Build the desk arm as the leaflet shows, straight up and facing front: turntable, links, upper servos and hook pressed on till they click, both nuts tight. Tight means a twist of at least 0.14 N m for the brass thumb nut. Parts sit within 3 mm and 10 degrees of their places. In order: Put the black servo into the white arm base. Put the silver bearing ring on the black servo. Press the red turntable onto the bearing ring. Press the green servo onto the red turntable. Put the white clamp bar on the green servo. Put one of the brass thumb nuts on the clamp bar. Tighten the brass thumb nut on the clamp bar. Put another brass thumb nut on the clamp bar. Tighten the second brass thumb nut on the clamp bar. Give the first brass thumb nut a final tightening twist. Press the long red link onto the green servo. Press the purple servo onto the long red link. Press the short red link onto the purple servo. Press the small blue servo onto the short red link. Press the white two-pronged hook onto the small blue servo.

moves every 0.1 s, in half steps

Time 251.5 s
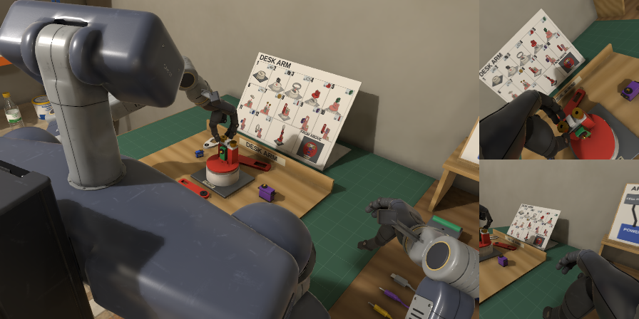C533 R570624385465580550544467584068t515505624i524589625m506588625r490540566l478539559e549646288 L492626479500600500421500439024t516472624i524433626m506434625r490460562l478460556e399602449

Lm500499500r500500502
Lm500499500r500500502l500500502
Lr500500502
Lr500500502l501500501
Lr500500502
L497494497l501501501
L497486497
L498476499
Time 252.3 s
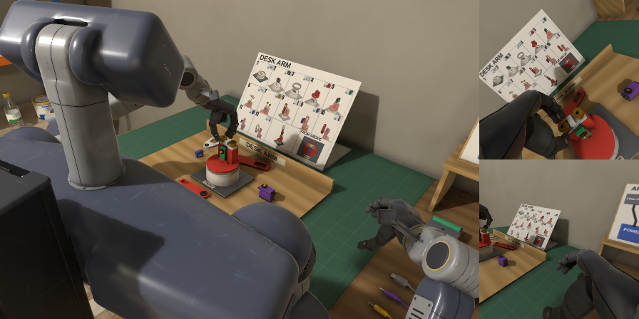C533 R570624385465580550544467584068t515505624i524589625m506588625r490540566l478539559e549646288 L492625479500600500421500439025t516472624i524433626m506433625r490460566l479461559e399601449

L498470499
L498462499
L498460499
L498472499
hold
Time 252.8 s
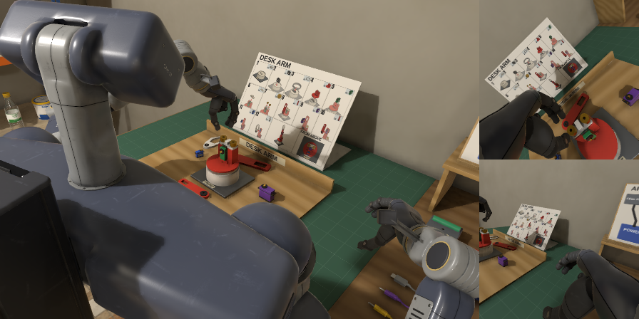C533 R570624385465580550544467584068t515505624i524589625m506588625r490540566l478539559e549646288 L492616479500600500421500439025t516472624i524433626m506433625r490460566l479461559e401597450

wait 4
L497500500
hold
hold
hold
L511488512499494502500t499505501i500496500m500495500
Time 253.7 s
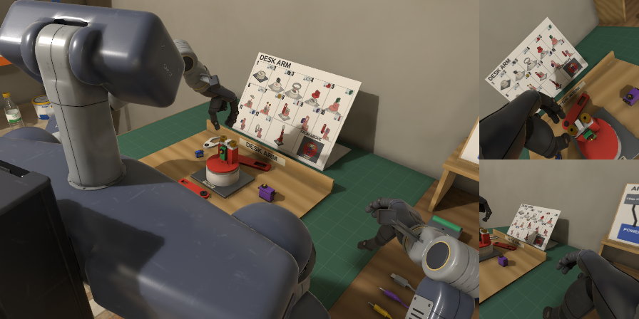C533 R570624385465580550544467584068t515505624i524589625m506588625r490540566l478539559e549646288 L492616479500600500421500439025t516472624i524433626m506433625r490460566l479461559e401597450

L527480530497488500500t499511501i500490500m500489500e540468505
L545492546496480502500e559470505
L551512557496474505500
L547546550496472505500
L536574541496470505500
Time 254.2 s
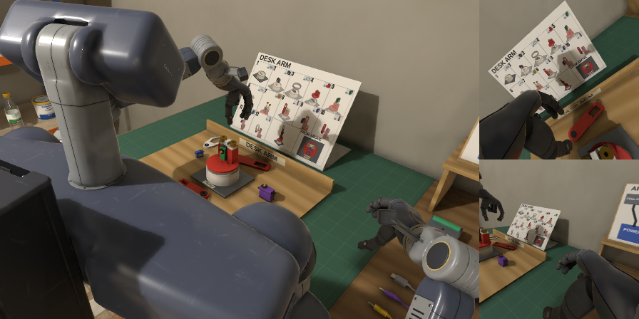C533 R570624385465580550544467584068t515505624i524589625m506588625r490540566l478539559e549646288 L503618492497600495434494425045t515483625i524423626m506422625r490460566l479461559e417592451

L527588533496472505500
L522590527496474505500e542530497
L517582517497478503500e532524496
L511568509499486502500
L503550503502494501500
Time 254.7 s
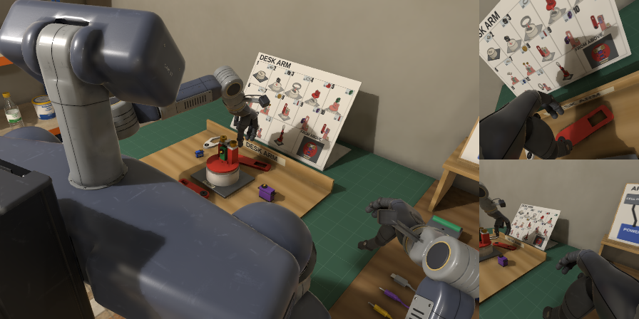C533 R570624385465580550544467584068t515505624i524589625m506588625r490540566l478539559e549646288 L509641498495599490453489413046t515483625i524423626m506422625r490460566l479461559e427600450

L497532497
L495514496
L497504497
hold
hold
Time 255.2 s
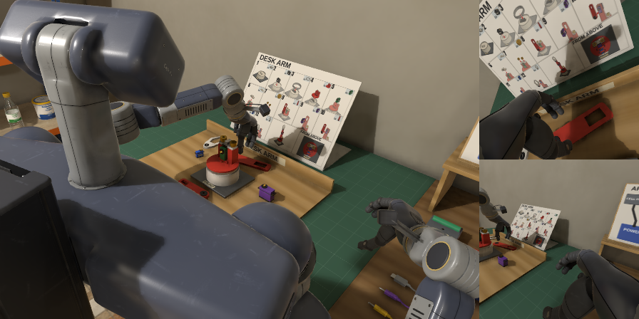C533 R570624384465579550544467584068t515505624i524589625m506588625r490540566l478539559e549646288 L509646498495599491453489412046t515483625i524423626m506422625r490460566l479461559e427602450

L497510497
L497520495500498497500
L495524496
L497526497500500500500
L498526496
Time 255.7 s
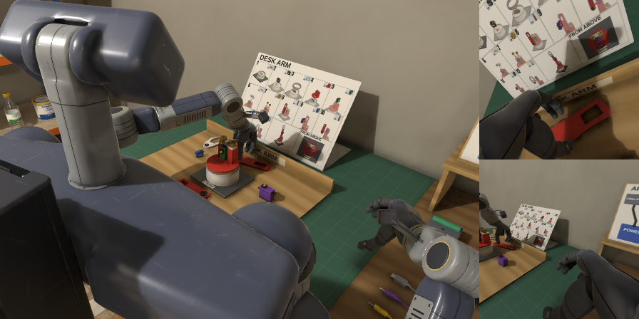C533 R570624385465580550544467584068t515505624i524589625m506588625r490540566l478539559e549646288 L509652497495599491453490412046t515483625i524423626m506422625r490460566l479461559e426605450

L497524495
L495516496
L496508499
L497504500
hold
hold
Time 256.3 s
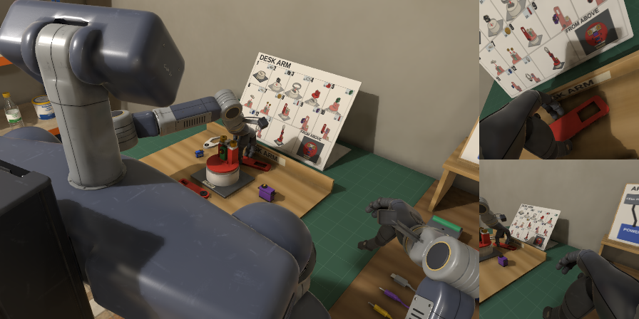C533 R570624384465579550544467584068t515505624i524589625m506588625r490540566l478539559e549646288 L509655497495599491453490412046t515483625i524423625m506422625r490460566l479461559e425608450

Lt500493500i500504500m500504500
Lt500492500i500505500m500505500
Lt500492499i500505500m500505500
Lt500494499i500506500m500505500
Lt500499500i500506500m500501500
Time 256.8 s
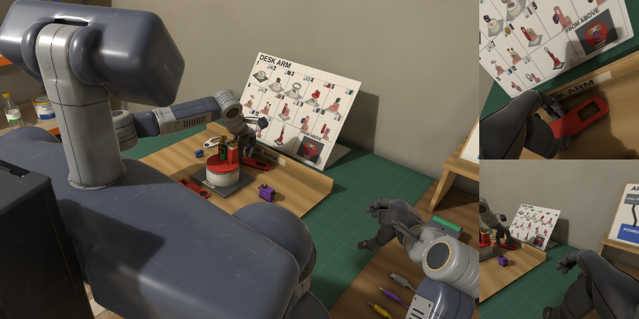C533 R570624385465579550544467584068t515505624i524589625m506588625r490540566l478539559e549646288 L509655497495599491453490412033t515476624i524428626m506428626r490460566l479461559e425608450

Li500501500
Lt501493499i499503499m500503499r500500499l500500499
Lt501490498i499504499m500505499r500500497l500500497
Lt501488497i499506498m500506498
Lt501488497i499507498m500506498r500500497l501500497
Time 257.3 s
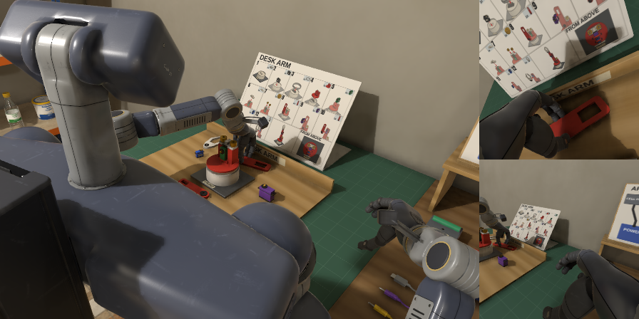C533 R570624384465579550544467584068t515505624i524589625m506588625r490540566l478539559e549646288 L509655497495599491453490412028t515473624i523430625m507429625r490460563l479461557e425608450

Lt501488497m500506498r500500497l501499498
Lt501487497i500507499m499506499r500500497l501499498
Lt502486496m499507498r500500497l500500498
Lt502484496i499508499l500500498
Rt500498501i499503501m500495499 Lt502483495m500508498r500499498l500500498
Rt500493501i496508501m499478491
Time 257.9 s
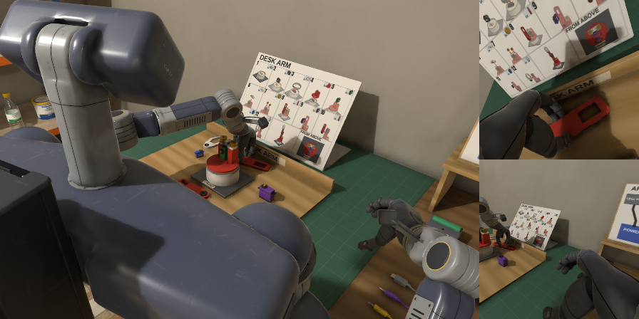C533 R570624384465579550544467584069t515505624i524590626m506587625r490540566l478539559e549646288 L509655497495599491454489412028t515473624i524430625m506430625r490460559l479460553e425608450

Rt500487500i494513499m499463473
Rt500486498i493513497m500464460 Lr500499498l500499499
Rt500490498i496508498m499480462
Ri496505499
Lr499499499l500499499
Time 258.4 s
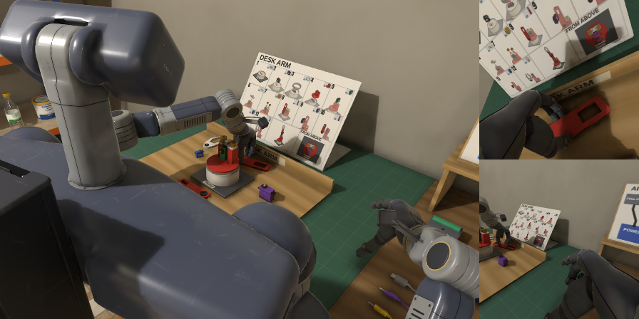C533 R570624384465579550544467584072t515488623i516606624m506544578r490540566l478539559e549646288 L509655497495599491454489412028t515473624i523430625m506430625r490459557l478459552e425608450

Rm501499497
R498494499t500509501i499497501
R498476499500500503500t500516501i499489501m500500499e516494509
R497452500502502507500t500514501i500488501e532490522
R496424502502504510500t500506500i500490500e551480533
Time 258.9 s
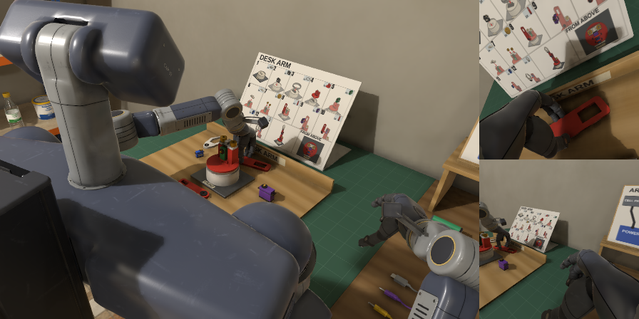C533 R570619385463578550546468583052t515502624i515594626m506543575r490540566l478539559e553645290 L509655497495599491454489412028t515473624i523430625m506430625r490458556l478458551e425607450

R493406505502504513500t500502500e566468543
R478408523504504514500e565454537
R461422546504504514500
R444452566504504514500
R435480576506506515500 L497500497
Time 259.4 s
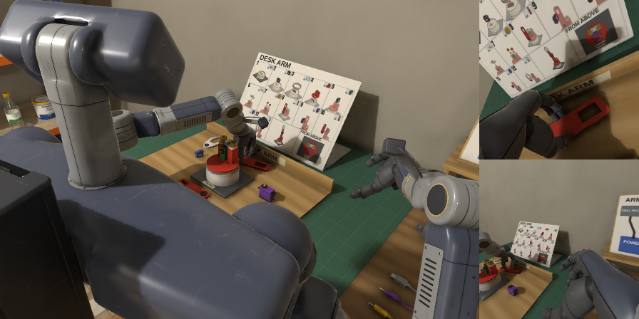C533 R562597394456572554553472580048t515504624i515590625m506544575r490540566l478539559e569633300 L509655497495599491454489412028t515473624i523430625m506430625r490458556l478458551e425608450

R430494580506506515500e529482543 L498496499
R430498580504504514500e531478550 L498488499
R430500580504504514500e531478563 L498480499
R431502581504504514500e529478571 L497468497501498498500
R431502581504504514500e525476582 L496432499508492491500e486468504
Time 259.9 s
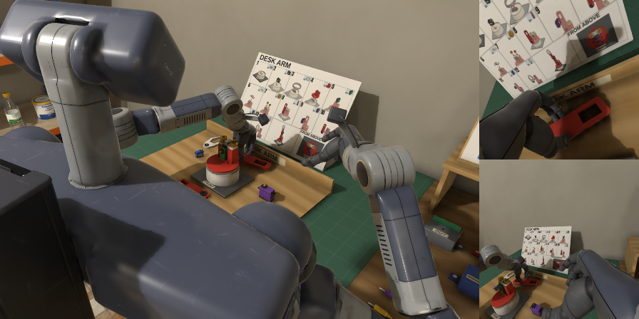C533 R543597417448563558559477577048t515504624i515590625m506544575r490540566l478539559e578626316 L509651497496599491454490412028t515473624i523431625m506430625r490458556l478458551e425606450

R430500580503504515500e520478591 L494398498514484483500e474458506
R430500580503504515500e511482598 L487386494521476476500e459462505
R431502581504504514500e500486602 L473392488526468467500e443474502
R431502581504504514500e491490603 L439422482525466461500e412498499
R431502581503504515500e483494604 L407454474522466458500e386524490
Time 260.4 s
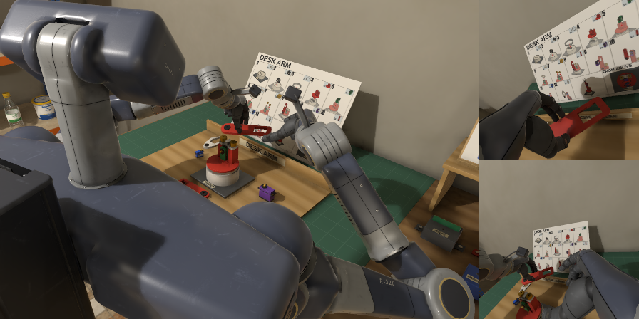C533 R524597440442554561564484575048t515504624i515590625m506544575r490540566l478539559e580621343 L503624495521597513478518404028t515473624i523431625m506430625r490458556l478458551e409598451

R430504582503504515500e473498600 L387482470521466457500e374548475
R434512581503504515500e463506590 L381498467519468456500e376568461
R443538570503502515500e458532564 L382506466516470453500e383582443
R456568555501502514500e459558533 L385508465514472452500e392594424
R477590530501504514500e463578497 L385508465513474451500e403604402
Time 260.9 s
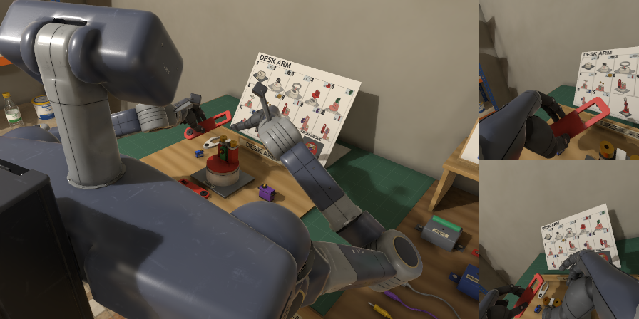C533 R507605461436544563567493574048t515504624i515590625m506544575r490540566l478539559e570627363 L472622488552575541520536409028t514473624i523431625m506430625r490458556l478458551e376617437

R494602510503504515500e467590464 L390508462510476448500e419612379
R500592500501502514500e471582454 L417508443508478447500e453618373
R503574497501500511500e472562458 L456508426508480447500e497620380
R503556497502500507500e479542466 L517508425508482447500e557622420
R504538498500502506500 L571506429507486446500e607616457
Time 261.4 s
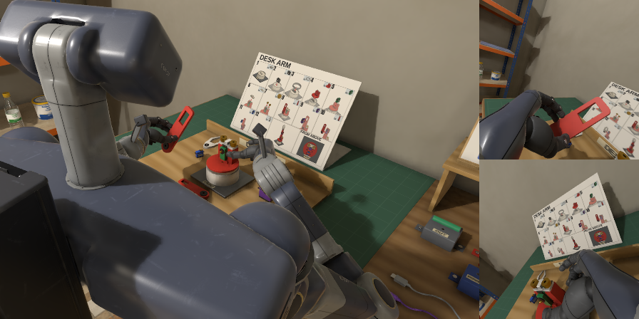C533 R505627462432535564569499573048t515504624i515590625m506544575r490540566l478539559e563646353 L457622473571538559554524419028t514473624i523431625m506430625r490458556l478458551e369649407

R504520498 L597508432505490444500e625600467
L599508442505492444500e620576463
L591506464506494455500e601552473
L574504490505498470500e576528494
R501502496 L552500507503500484500e548508514
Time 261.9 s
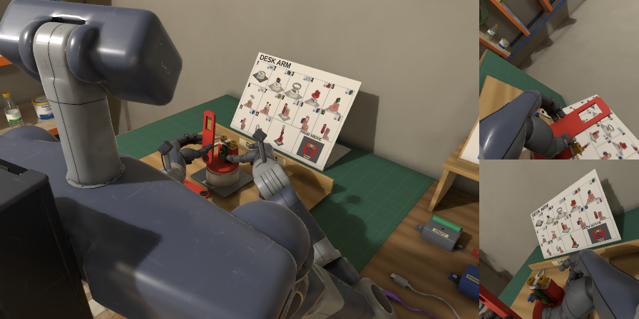C533 R506629463432535565569500572048t515504624i515590625m506544575r490540566l478539559e562647352 L481622462576502565565501424028t514473624i523431625m506430625r490458556l478458551e398667400

L533498517
L517496511500500500500
hold
hold
hold
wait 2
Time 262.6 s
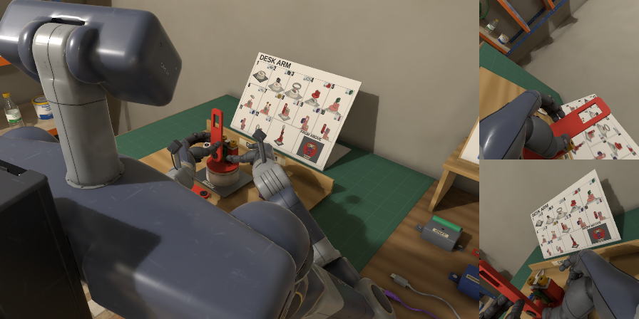C533 R506629463432535565569500572048t515504624i515590625m506544575r490540566l478539559e562647352 L485622465576500565565499424028t514473624i523431625m506430625r490458556l478458551e402667403

L504498495
L507498495
hold
hold
R493510505500500503500 L499500502503506497500
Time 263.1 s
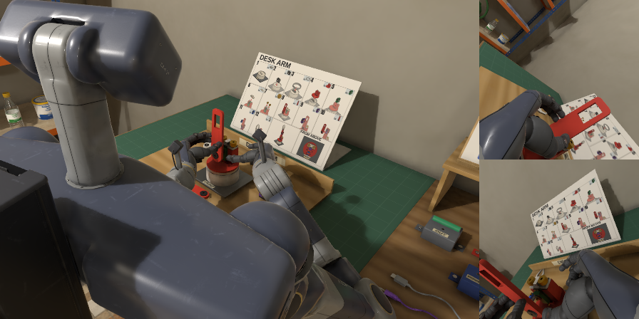C533 R506629463432535565569499572048t515504624i515590625m506544575r490540566l478539559e562647352 L486622465576500565565499424028t514473624i523431625m506430625r490458556l478458551e402667403

R487516510500500506500 L498502506504512495500
R501500498500500500500 L501500498500498500500
hold
hold
hold
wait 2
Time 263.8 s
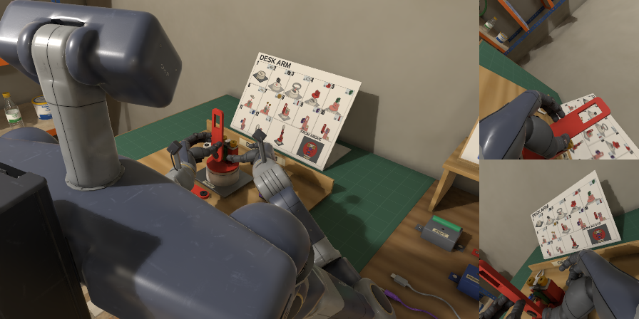C533 R506629463433535565569499572048t515504624i515590625m506544575r490540566l478539559e562647353 L485622465576499565565499424028t514473624i523431625m506430625r490458556l478458551e402667402

Re516482500
Re534458503
R501498498e541444504 L500498497
Re539440507
Re536438507 Lt504483495r500499499
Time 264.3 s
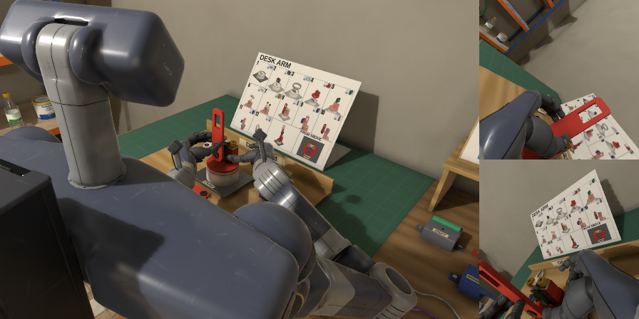C533 R506629463432535565569499572048t515504624i515590625m506544575r490540566l478539559e570636354 L486622465576499565565499424028t514473624i523431625m506430625r490458556l478458551e402667402

Re530438507
Re522448508
hold
hold
hold
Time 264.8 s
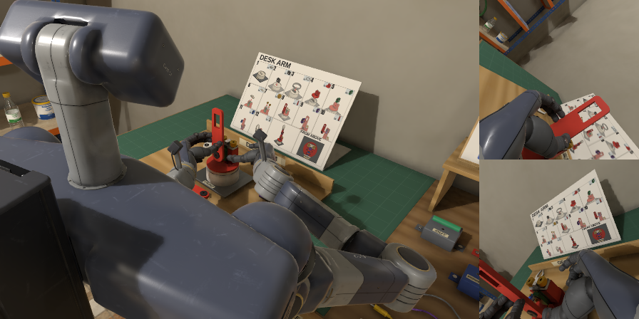C533 R506629463432535565569499572048t515504624i515590625m506544575r490540566l478539559e574626355 L486622465576499565565499424028t516473624i523431625m506430625r490457556l478458551e402667402

R489506504500500503500 L493502502503506500500e481498494
R482514509 L490504505504510501500e470498485
R486510507 L498504509503506500500
L509500511t501482495m500507498
R498500499 L511498509
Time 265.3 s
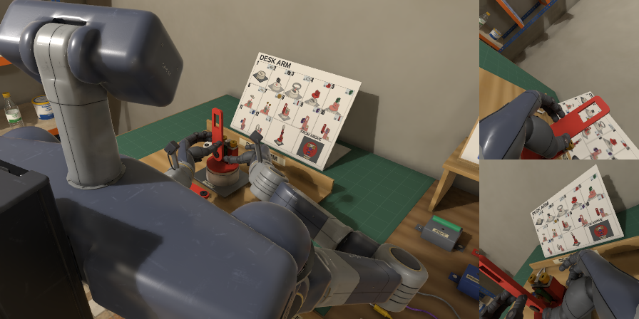C533 R504631465432534565569500572048t515504624i515590625m506544575r490540566l478539559e573629357 L486623467579497561561501421028t515473624i523431625m507430625r490457556l478458551e399667401

R497500500 L506500505
R487504510 L503500503
R476510519e485506527 L502500501
R472514524e481506531
R472514524 L500500500
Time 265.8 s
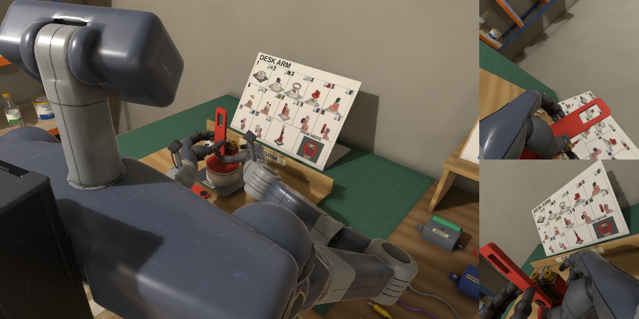C533 R499633469432534565569500572048t515504624i515590625m506544575r490540566l478539559e570630362 L487623468579498561561501421028t514473624i523431625m507430625r490457556l478458551e400667403

R477510517
R484506513
R492502506
hold
hold
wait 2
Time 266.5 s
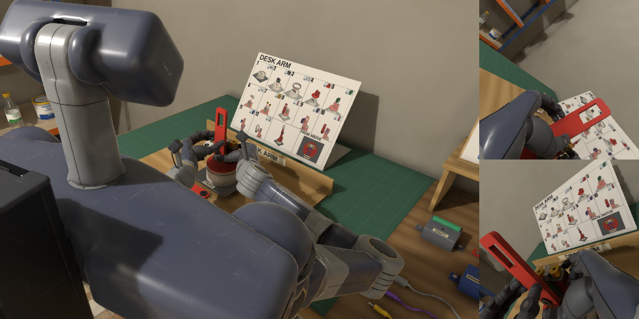C533 R496635472432534565569500572048t515504624i515590625m506544575r490540566l478539559e566632366 L487623468579498561561501421028t514473624i523431625m507430625r490457556l478458551e400666403

R500500497 L498500499
R503500497 L497500500
Lt504482495
hold
hold
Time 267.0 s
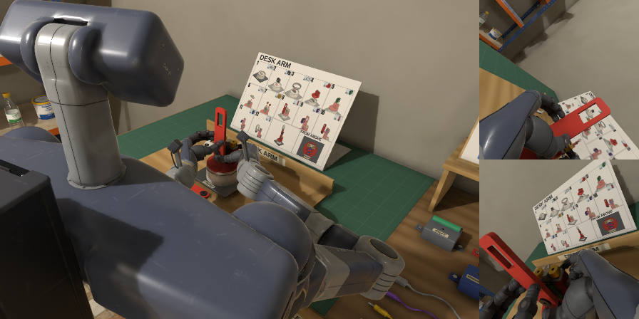C533 R496635472432534565569500572048t515504624i515590625m506544575r490540566l478539559e566632365 L487623468579498561561501421028t515473624i523431625m507430625r490457556l478458551e400667403

L501500498502502494500
L503500500503502490500
L501500498504502493500
hold
L500500500500500500500
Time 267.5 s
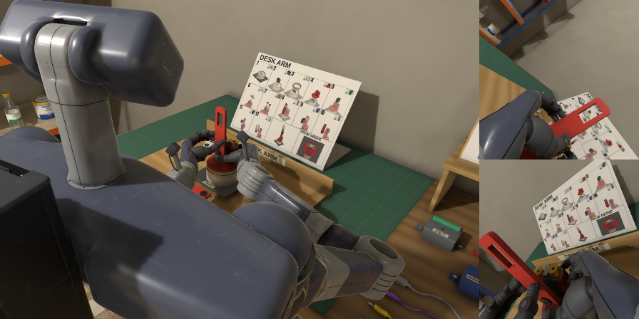C533 R496635472432534565569500572048t515504624i515590625m506544575r490540566l478539559e566632365 L487623468580492560560499420027t515473624i523431625m507431625r490457556l478458551e399667400

hold
hold
L500498497
hold
L500496500506502500500
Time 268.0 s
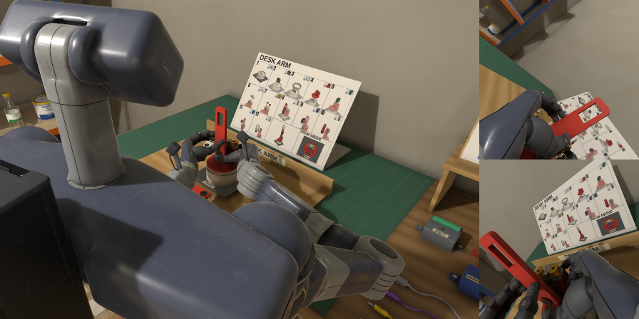C533 R496635472432534565569500572048t515504624i515590625m506544575r490540566l478539559e566632365 L487623468580493560560500420027t516473624i523431625m507431625r490457556l478458551e399667401

L502496501508502499500
hold
L498500499503500500500t501483495m499506499
hold
L501500498t499495499i500505499m500506499
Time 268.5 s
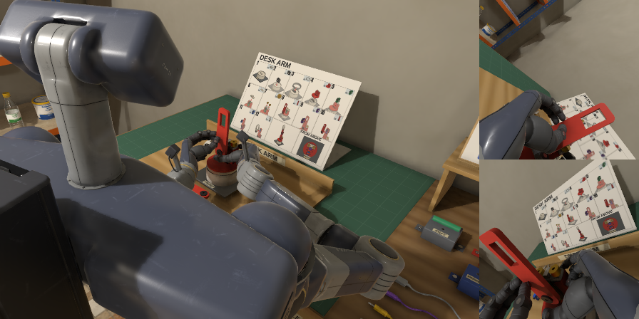C533 R496635472432534565569500572048t515504624i515590625m506544575r490540566l478539559e566632365 L487623469580490559559503420006t517457620i523437624m506435624r490457556l478458551e398667400

Lt499500501m500505499
Lt499502501i500502500m500504499
Lt499500500i500502500
R498498499499498502500t500505500i500495500 Lt499504501i500499500m500501499r500500501l500500501
R500496500496496502500 Lt499502501i500501500m500503499r500500502
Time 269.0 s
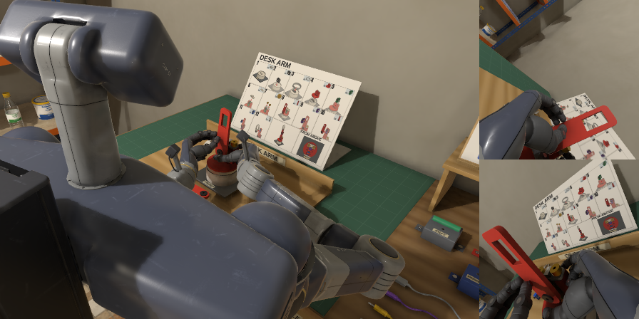C533 R496635472431534564568501573045t515506624i515587625m506544575r490540566l478539559e567631365 L487623469580490559559503420005t517458621i523440624m506437624r490457556l478458551e398667400

R502496501496496502500t500505500i500495500 Lt499504502i500500501m500502500r500501503l501501503
Rt500505500i500495500 Lr500501503
R501498498i500495500 Lt499502501l501501503
R501498498t500504500i500495500 Lt499500501i500501500m500502500r500501502
Rt500503500i500501500
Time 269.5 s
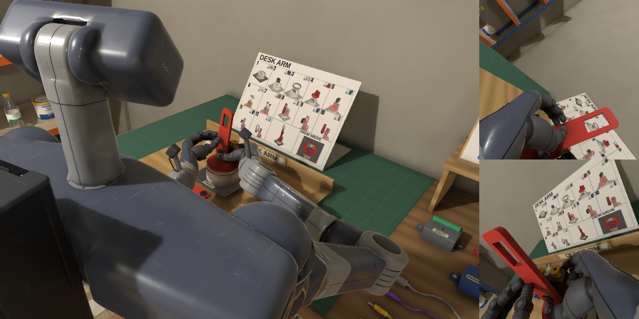C533 R496635472430534563567503574036t515512624i515582625m506544575r490540566l478539559e568629366 L487623469580490559559503420006t517460622i523440625m507438625r490459560l479459555e398667400

Rt500504500i500501500 Lm500503499
Lt499499500i500502499
Rt500501500i500497500
Rt501514498i501483498m500500498r500500498l501500499
Rt502531493i503467493m500500497r500500497l501500497 Lm499503499
Rt504546483i506454484m500500497r500500497
Rm500500497r500500497l500500497
Rt505547482i507453482m500500497r500500497l500500498
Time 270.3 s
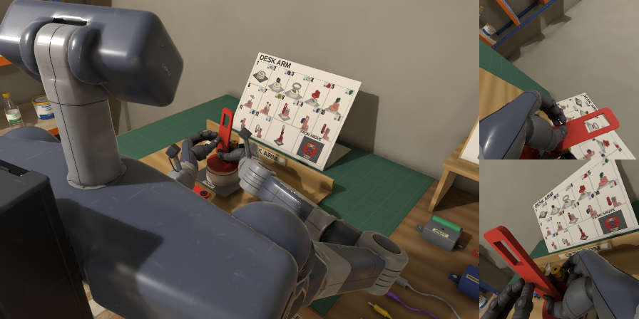C533 R496634472430534563567503574030t515517624i515580625m506544571r490540563l479539556e568629366 L487623469580490559559503420004t516459623i523442624m506439625r490459561l479459555e398667400

Rm500500497r500500497l501501498
Rm500500497r500500497l501501498
Rm500500497r500501497l500501498 Lr500499499l500500499
Rm500500497l500500498 Lr500499498
Rt502529492i504469493m500500499r500500499l500500499 Lt500501500i500499501m500502500l500500499
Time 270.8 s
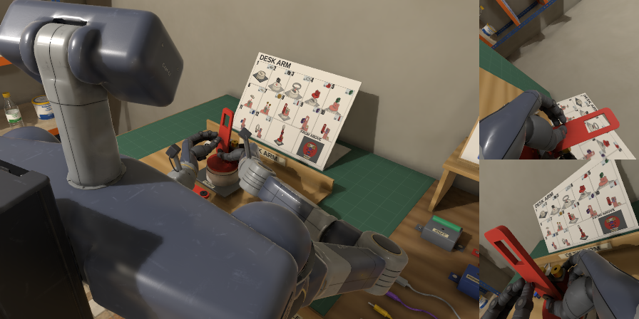C533 R496634472430534563567503574030t515518624i514581625m506544566r490541558l479540552e568629366 L488623469580490559559503420003t516459623i523442624m506439625r490458559l478459554e398667400

Rt500505500i500495500m500500501r500499501l500500501 Lt500509501i501493501m500496500r500501501l501501501
Rt500499500i500501500m500500502 Lt499519502i501485501m500488501r500501505l501502503
Rt500498500i500503500 Lt499523502i501483501m500485501r500500504l500501503
Rt500498500i500504500 Lm500488500r500500503
Rt500494499i500506500m500500501r500500501l501500501 L497498497i500494500r500500502l500500502
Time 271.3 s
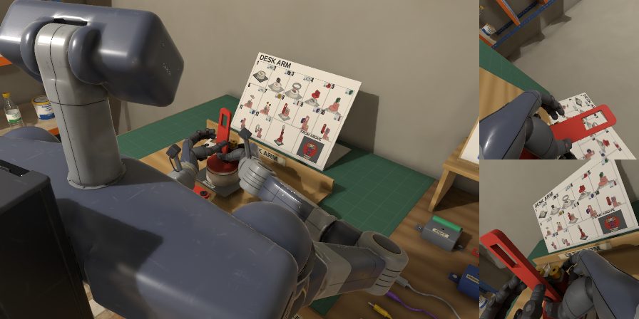C533 R496635472430534563567503574037t515513624i514585625m506544568r490540559l479541554e568629366 L488623469580490559559503420044t515482625i524424626m506423625r490459564l478461557e398667400

Rt500486499i500510500m500500504r500500502l500500502 Lm500498500r500500502
Rt500489500i500506500m500500505l500500503 Lr500500502l501500502
Rt500495500i500501500m500500504r500500502 Lr500501501
Rm500500503r500500502 Ll500500501
Rt500502500r500500502l500500502
Ri501499500r500500502
Rr500500502
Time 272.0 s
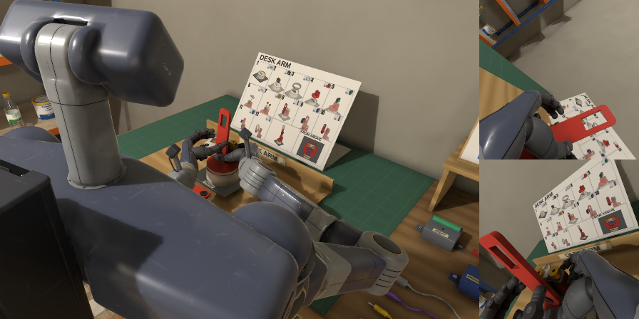C533 R496635472430534563567503574049t515503624i515590625m506544574r490540564l478540558e568629366 L488623469580490559559503420047t514484625i524423625m506422625r490460566l478461560e398667400

R500498497r500500502l500499501
R502496494l501499501 L498500496
R509494489r500501501 L494500495
R518490481e518484481 L488500490
R529484472 L480500483
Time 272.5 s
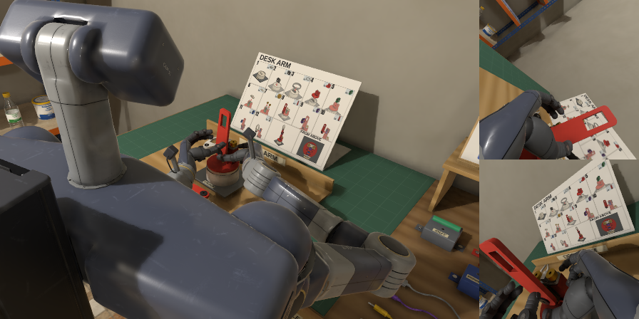C533 R500633470430534563568503574049t515503624i515590625m506544574r491540566l479539559e570628363 L486623467580490559559503420047t514484625i524423625m506422625r490460566l478461560e397668398

R536482467 L471502478e471500478
R535482464 L468502476
R529484469499498502500 L471502478
R514490483 L485502487
R504496495500500500500 L495500496
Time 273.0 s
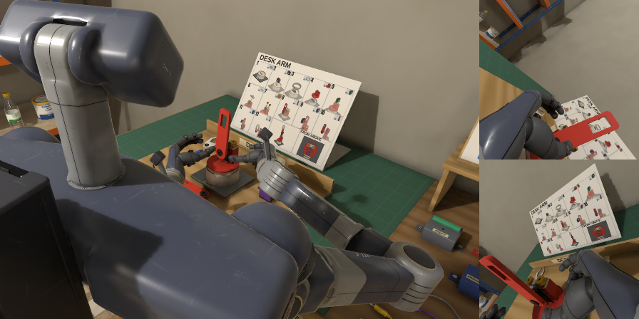C533 R507629463430534562567503574049t515503624i515590625m506544574r491540566l479539559e576623354 L480624463580490559559503420047t515484625i524423625m506422625r490460566l478461560e389666394

hold
hold
Ri500501500
Rt500498500i501504500m500500508
Rt500492500i504510500m499506527
R498500499t500487500i506510500m499532546
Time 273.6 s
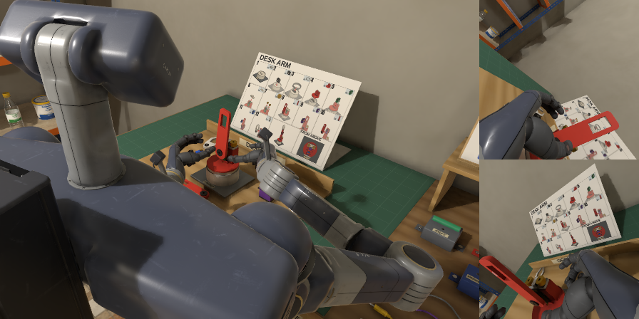C533 R507629463430534562567503574058t515498624i518597625m505545594r491540566l479539559e576623354 L480624463580490559559503420047t515484625i524423625m506422625r490460566l478461560e389666394

Rt500488499i506511499m500554540
Ri505507499m501552522
Rt500497499m502533504
Rm501514499
hold
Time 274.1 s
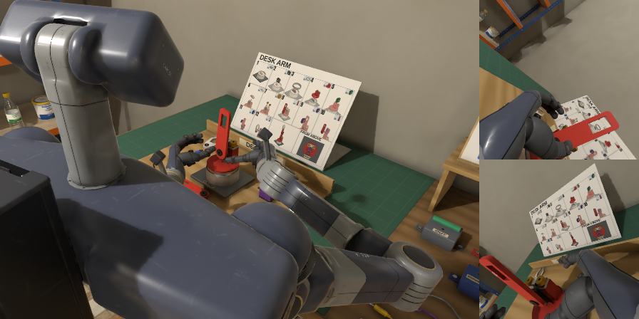C533 R507630463430534562567503574096t515488623i524606624m506605625r491540566l479539559e576624354 L480624463580490559559503420047t515484625i524423625m506422625r490460566l478461560e389666394

hold
hold
R507492504499502489500t500510501i500496501m500495500 L507504501497496510500t500504500i500496500m500496500
R516484509496504473500i500488501m500487500e512442520 L516512503493490520500i500495500
R525480514493504462500t500509501i500487501m500487500e514404530 L520516504489486525500m500496500
R531478516489502454500t500507501i500496500m500495500 L520518504487486528500t501502500e560510516
